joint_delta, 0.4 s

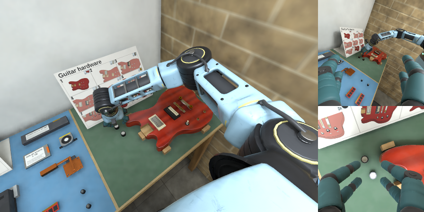R joints 85 28 -109 87 -114 68 -2, 552 -137 97, 30 -14 -95, -34 -94 3, 37, tips 19 -27 131, 19 26 131, -19 26 131, -19 -27 131. L joints -26 46 51 107 -43 92 -135, 352 364 359, 36 -92 -14, -85 -38 37, 112, tips 19 66 131, 19 -66 131, -19 -66 131, -19 66 131. Torso joints 824. Base. Head -38 49. Camera 115 -46 660, 52 -40 -75, -61 -79 0

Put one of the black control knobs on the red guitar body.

R490574518492593331001499t500500500i500500500m500500500r500500500 L500500500499500500500500 B500500500
